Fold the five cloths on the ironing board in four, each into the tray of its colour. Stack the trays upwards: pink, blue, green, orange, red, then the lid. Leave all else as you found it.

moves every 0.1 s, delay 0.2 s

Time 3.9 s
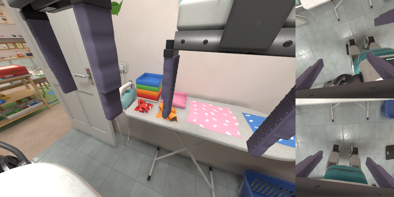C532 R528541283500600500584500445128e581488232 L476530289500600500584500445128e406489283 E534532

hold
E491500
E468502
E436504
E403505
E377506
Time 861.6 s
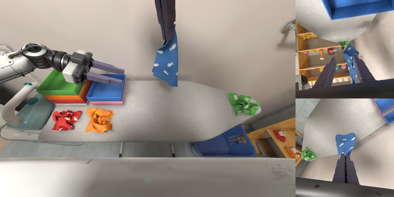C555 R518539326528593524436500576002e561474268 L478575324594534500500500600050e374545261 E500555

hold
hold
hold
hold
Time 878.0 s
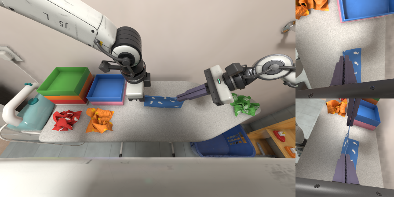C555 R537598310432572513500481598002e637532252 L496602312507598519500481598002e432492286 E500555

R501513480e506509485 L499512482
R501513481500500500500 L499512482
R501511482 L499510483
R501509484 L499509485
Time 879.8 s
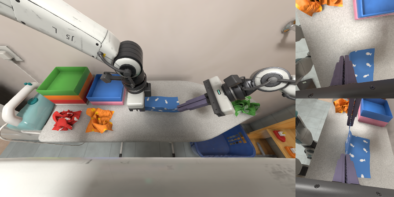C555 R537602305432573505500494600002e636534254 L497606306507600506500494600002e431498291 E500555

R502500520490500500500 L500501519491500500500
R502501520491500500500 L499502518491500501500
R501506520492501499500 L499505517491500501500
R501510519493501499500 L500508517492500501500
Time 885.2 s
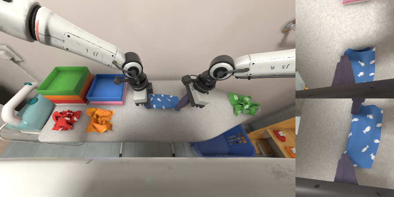C555 R541620313472596500499500600000e618523279 L504620315521598500500500600000e431512298 E500555

hold
R500501500
L500502500
R500502500 L501503500
L501504500
R500502500
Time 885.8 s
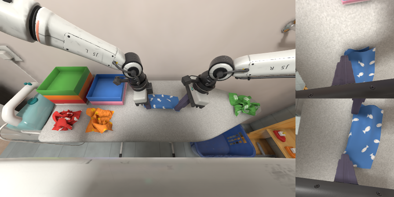C555 R541620313472596500499500600000e618523279 L504620315521598500500500600000e431512298 E500555

hold
R500502500
hold
hold
L500493500
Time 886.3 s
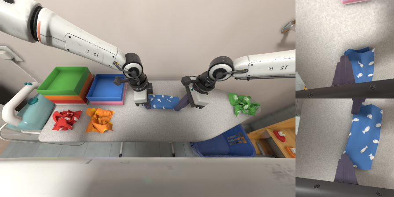C555 R541620313472596500499500600000e618523280 L504621315521598501500499600000e431512298 E500555

L500486500499501500510
L500484500500504500508
L499486501501508500516
L497488502502512500500
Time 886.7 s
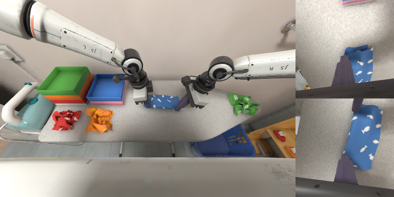C555 R541620313472596500499500600000e618523279 L504615315520598500504499600010e429510297 E500555

L496489503503515499518
L495490504503516500500
L494491506503516500508
L493493507503515500500
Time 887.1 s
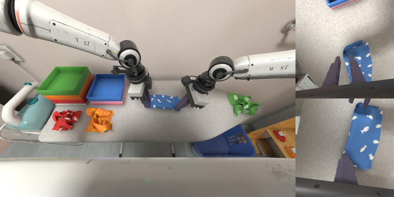C555 R541620313472596500499500600000e618523279 L503611316521598499523496597025e425510296 E500555

L492496507503514500507
L492497507503513500500
L493499507502511500500
L496500505501506500500
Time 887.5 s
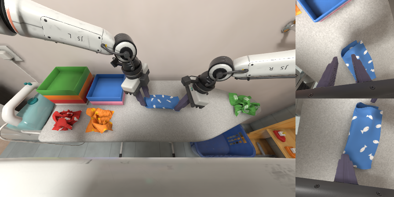C555 R541620313472596500499500600000e618523279 L499608319521598499546491589040e421512296 E500555

hold
hold
L507500500499497499496
L514500500498493497490e508498502
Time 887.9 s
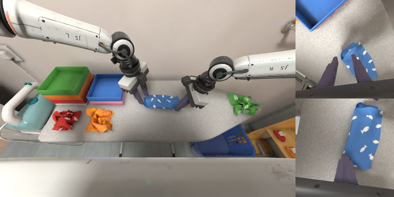C555 R541620313472596500499500600000e618523279 L498608320521598499548490587040e420513296 E500555

L518500500498491496500
L519500500498490496485
L519501499497490496500
L520502499497489495493
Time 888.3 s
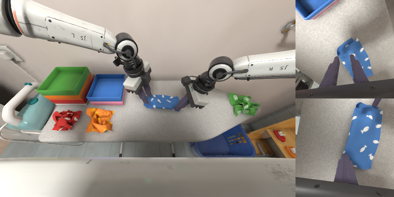C555 R541621313472596500499500600000e618523280 L505609320526597499537491592025e424513297 E500555

L520502499497489495500
L521502499497489495494
L522502500497488495500
L521503499497488495496
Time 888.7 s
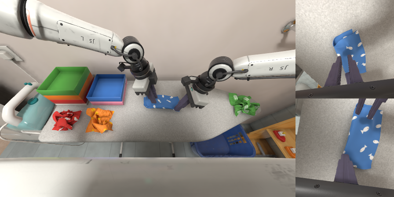C555 R541621313472596500499500600000e618523280 L514609320532595499521493598012e428514298 E500555

L521504499497491495500
L522506498497493496500
L522508497498495497500
L521511496499496497494
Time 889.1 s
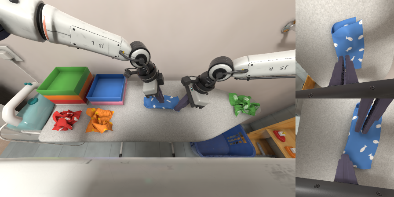C555 R541621313472596500499500600000e618523280 L524611319539592500506497600006e433516300 E500555

L517512495499496497500
L511513492499497498500e512502501
L506513490e510499500
L500512490e505499500
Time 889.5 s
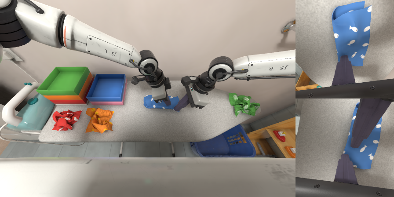C555 R541620313472596500499500600000e618523279 L531616316542591501500499600000e439518301 E500555

L490508493e495497499
L482503496e486496498
L479501500e482497498
L480500501e482499498
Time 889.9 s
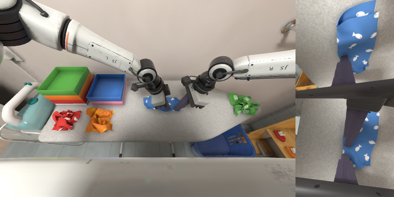C555 R541620313472596500499500600000e618523280 L528620313542591501500499600000e438517300 E500555

L482500500e484500498
L483501500e484498497
L484501501e486499497
L486500501e486499497
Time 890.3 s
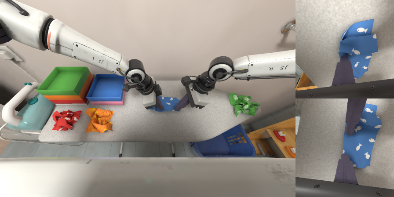C555 R541620313472596500499500600000e618523279 L519620313542591501500499600000e430516299 E500555

L492500501e492501499
Le498500500
R500502500
hold
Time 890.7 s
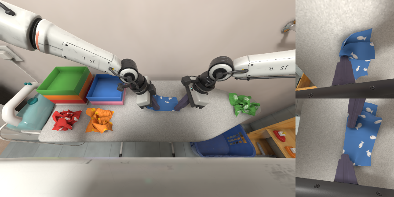C555 R541621313472596500499500600000e618523280 L516620314542591501500499600000e427516299 E500555

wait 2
L494500500499500500500
L490501500
L487501500
L486501500
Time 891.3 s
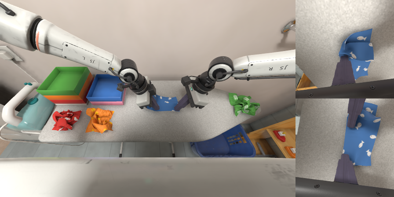C555 R541621313472596500499500600000e618523280 L514620314542591500500500600000e424517298 E500555

L485500500
L485500500
L486500500
L487500500
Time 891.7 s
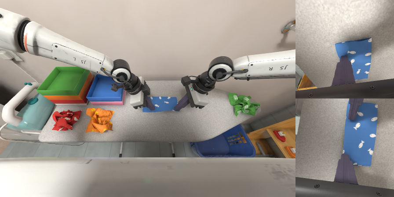C555 R541621313472596500499500600000e618523280 L507620313542591500500500600000e419517297 E500555

L488500500
L489500501
L493501501
hold
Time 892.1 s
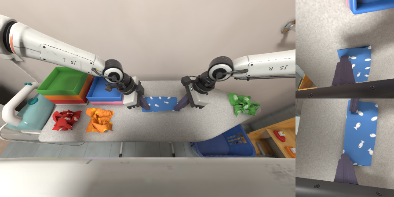C555 R541621313472596500499500600000e618523280 L502620313542591500500500600000e414517295 E500555

hold
hold
L498493501499500503500
L496487501499500505510
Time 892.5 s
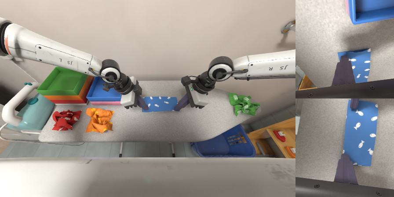C555 R541621313472596500499500600000e618523280 L501620313542591500500500600000e413517294 E500555

L497489502501504504506
L499495502502508504508
L499499502502512503500
L499500502503514503509e506503503
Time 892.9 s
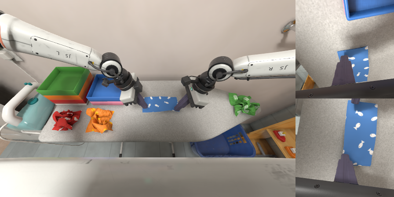C555 R541621313472596500499500600000e618523280 L500616314536593499506499600002e414515294 E500555

L499501502503515503500
L499500502503516503513
L499500502503517503500
L499501503503517503505
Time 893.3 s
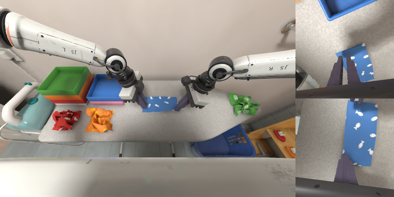C555 R541620313472596500499500600000e618523280 L500616315531595495528496596015e416516295 E500555

L500501503503517503500
L500501502504517503505
L500500503504517503500
L499500503504518503504e509500503
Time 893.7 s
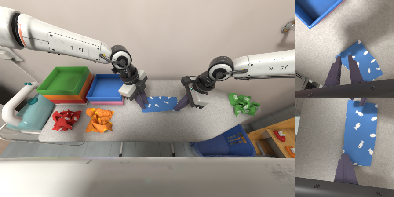C555 R541620313472596500499500600000e618523280 L499616316525596492553493585025e419518297 E500555

L499501503504518503500
L500501503503517503505
L500500503503517503500
L500500503504518503504
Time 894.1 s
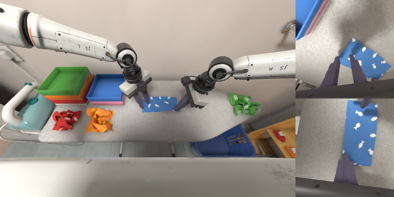C555 R541621313472596500499500600000e618523280 L499616317519598492574492567034e422519298 E500555

L500500503504517504500
L501500504503517504505
L501500503503517503500
L501501503503516502504
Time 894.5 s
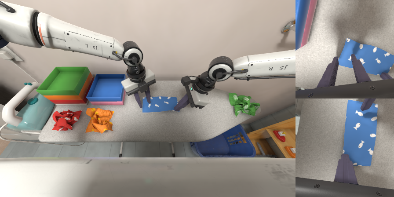C555 R541621313472596500499500600000e618523280 L499616318511599493589493545043e427520300 E500555

L501501503503515503500e510497501
L502501503503515503503
L502500503503514503500
L502500503503513502503
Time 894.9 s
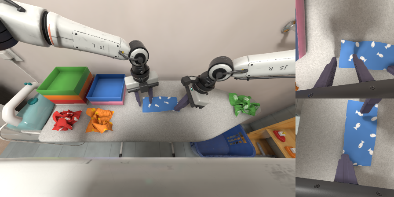C555 R541620313472596500499500600000e618523280 L500616320505600496598496519050e431519300 E500555

L502500504503513502500
L502500503503511502500
L501500501501507501500
hold
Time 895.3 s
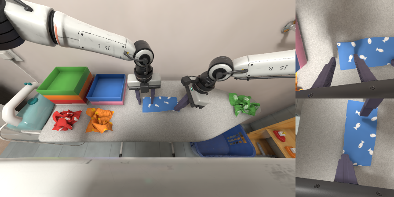C555 R541621313472596500499500600000e618523280 L501616321502600499600498503053e434519301 E500555

L500501501500500500500
hold
L500501500
L500505499
